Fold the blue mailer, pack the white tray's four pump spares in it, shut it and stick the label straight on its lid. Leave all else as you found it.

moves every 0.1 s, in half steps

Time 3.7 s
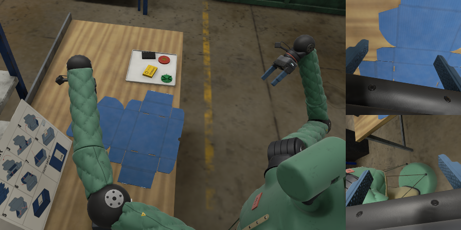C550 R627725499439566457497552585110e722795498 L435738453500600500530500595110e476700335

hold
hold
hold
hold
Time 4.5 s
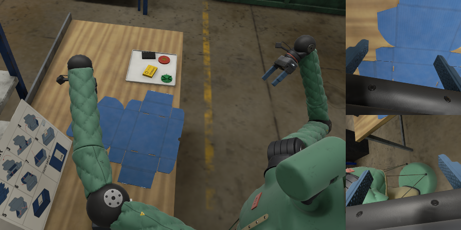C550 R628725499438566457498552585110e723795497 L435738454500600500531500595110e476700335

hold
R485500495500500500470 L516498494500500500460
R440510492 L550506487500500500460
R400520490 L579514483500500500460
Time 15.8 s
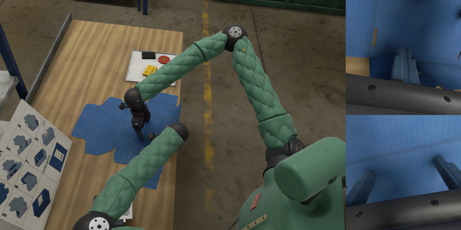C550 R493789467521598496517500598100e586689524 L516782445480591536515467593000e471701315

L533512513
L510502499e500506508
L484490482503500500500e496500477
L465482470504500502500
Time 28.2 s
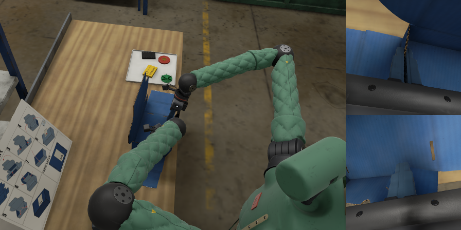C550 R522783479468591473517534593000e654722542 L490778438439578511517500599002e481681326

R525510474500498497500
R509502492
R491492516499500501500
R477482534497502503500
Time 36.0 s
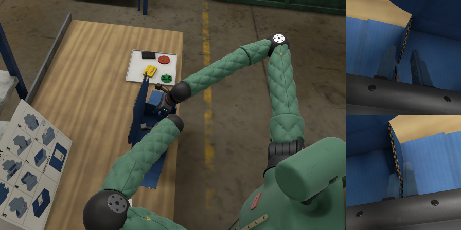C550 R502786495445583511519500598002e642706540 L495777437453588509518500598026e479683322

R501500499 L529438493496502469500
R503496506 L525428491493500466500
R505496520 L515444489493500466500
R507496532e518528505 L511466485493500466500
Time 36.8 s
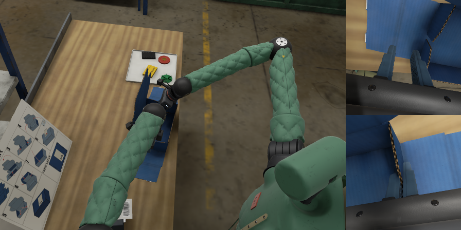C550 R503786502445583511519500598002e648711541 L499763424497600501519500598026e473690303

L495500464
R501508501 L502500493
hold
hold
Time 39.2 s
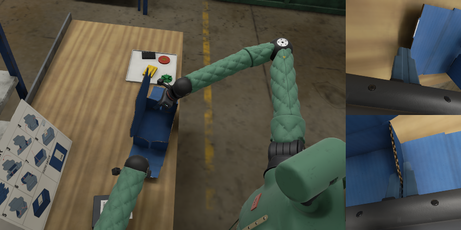C550 R503786503444582511520500598002e649712541 L494784404507593536516463591000e469716262

L506492524536500495500
L507494532537500494500
L508478533527500494500
L507456526516500497500
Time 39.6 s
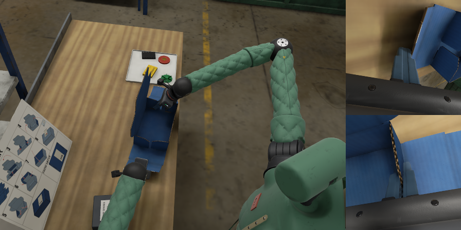C550 R503786503444582512520500598002e649712541 L495781410510583554515445582000e470725256

L507438529e496482522
L507436534e494470535
L509440543e492470548
L509450546503500500540e492476551
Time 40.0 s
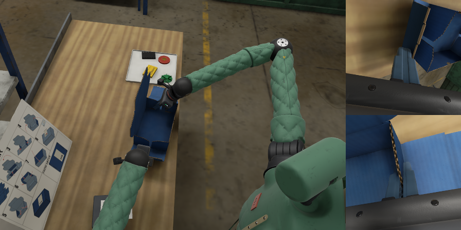C550 R503785503444582512520500598002e649712541 L496769418510582556515443581000e469719262

L505468530503500500540e494490535
L502488509500500500540
L501498499500500500535
hold
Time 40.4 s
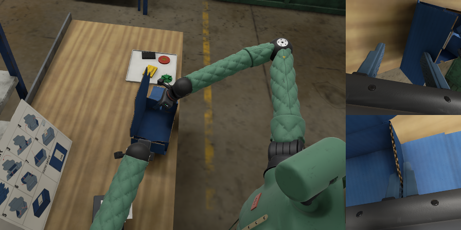C550 R503785503444582512520500598002e649712541 L497766421510582556515443581060e469717266

hold
L501498504501498501500
L500494530502494509500
L497492559502488517500
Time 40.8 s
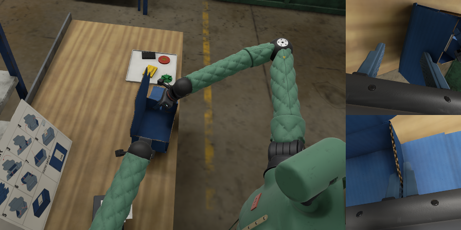C550 R503786503444582512520500598002e649712541 L496765425505582558515442580060e468716269

L499494576502486520500
L497500578503484521496e496468595
L496508568502484523500e499470592
L494516556496486522491e502474592
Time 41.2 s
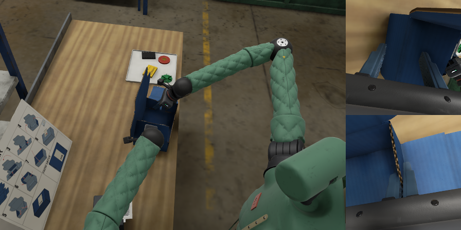C550 R503786503444582512520500598002e649712541 L495767441486581558515444582048e468708287

L492524545487486525500
L490530533482486527492
L490532519477488529500
L490536507472490528497
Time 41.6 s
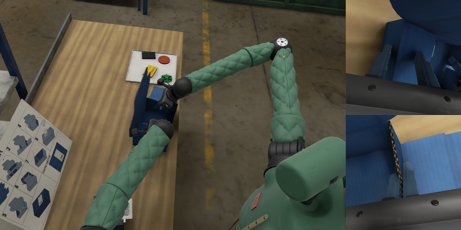C550 R503786503444582512520500598002e648712541 L494773448466583544517459590037e470701306

L492530500470492524500e524462583
L495526497471494518497e523468573
L496526493471496513500e519480563
L498528491471498507496e517490560
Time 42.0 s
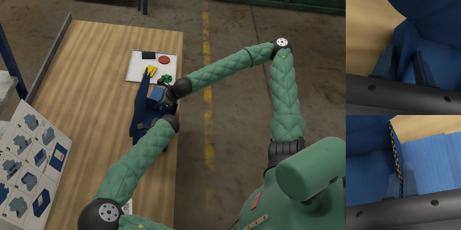C550 R503786503444582512520500598002e648712541 L492779448454585525517481597031e475693320

L499524490473500506500
L501520489476500506494
L501510489480500505500
L499502487483500502500
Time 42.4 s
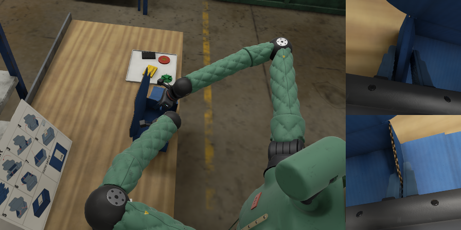C550 R503786502444582511519500598002e648711541 L492782447451586512518497598026e478690328

L499502487
L499502490
hold
hold
L498506486497500500491
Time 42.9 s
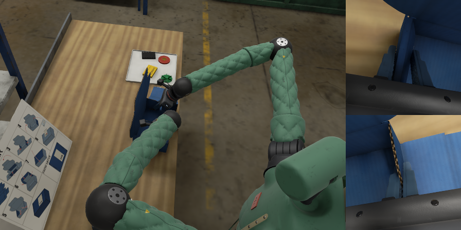C550 R503786502444582511519500598002e648711541 L492782446451587510518499598026e478690329

L497508481497500500483
L497510481
hold
hold
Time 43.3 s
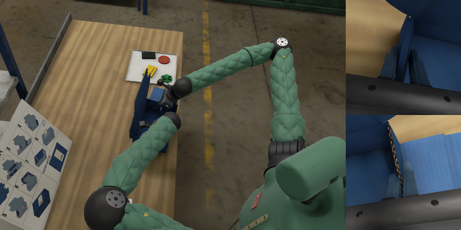C550 R503786502444582510518500598002e648711541 L492782445451586512518496598019e477690327

hold
L498516486
L497524484
L497536484e499518520
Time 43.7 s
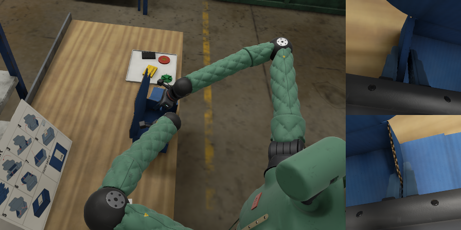C550 R503786502444582510518500598002e648711541 L492782445451586512518496598017e477690327

L498550483e499522523
L498562483
R499500499500500500500 L499500499500500500500
L499498499499500499500
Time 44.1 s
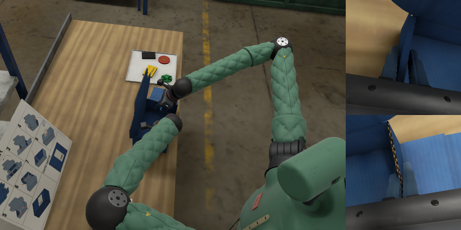C550 R503786502444582510518500598002e647711541 L492782445448585514518495598018e478690327

hold
hold
hold
L503502495
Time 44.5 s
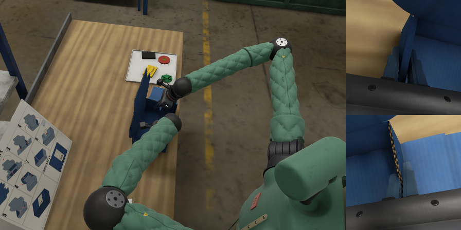C550 R503786502444582510518500598002e648712541 L492782445449585514518495598014e478690327

L503518492492500497504e499510517
L504536486486500494500e497516521
L504538486e496522520
L504538486e494528514
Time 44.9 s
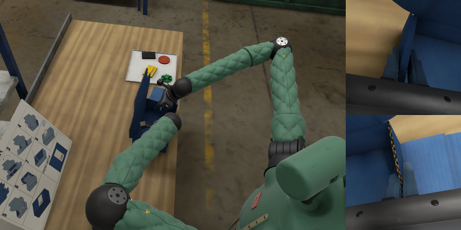C550 R503786502444582510518500598002e647711541 L492783445449586511518498598014e478689329

L502532487
hold
hold
L500508494499500499507
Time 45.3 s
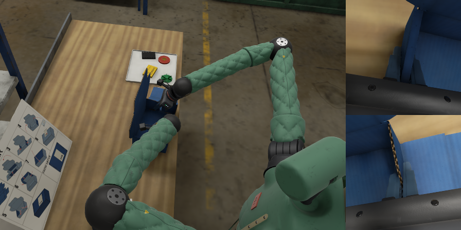C550 R503786502444582510518500598002e648711541 L492786444451587509518500598010e478691329

hold
hold
L497492494500500500510
L497478494500500500497
L500478494
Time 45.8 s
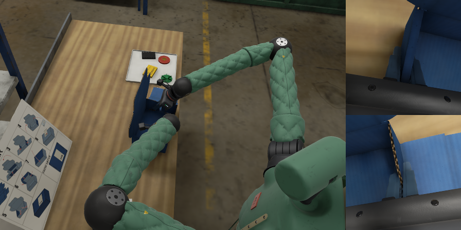C550 R503786501444582509518501598002e648712541 L492785443452587509518500598010e478690328

L504486496500500500493
L502500493
L501508489
R501500501 L499520487
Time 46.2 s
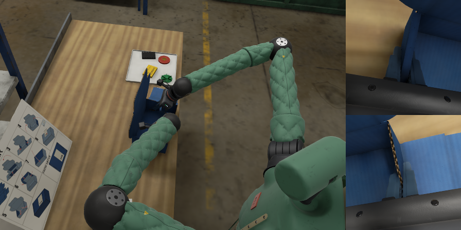C550 R503786501444582510517500599002e648711541 L492784443451587509518500598010e478690328

L499528487
L499538490
L499542490e495526515
L498540491
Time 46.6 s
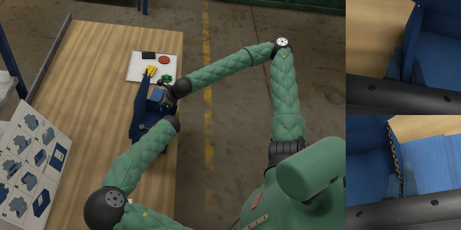C550 R503786501444582509517500599002e648711541 L492787443452587509519500598010e477692328

L496542490
hold
L495536491
L493518493
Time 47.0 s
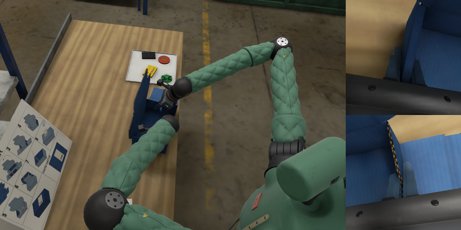C550 R503786501444582509516500599002e647711541 L493787443455589509519500598010e476693328

L493500495
L495496497
hold
L497498494
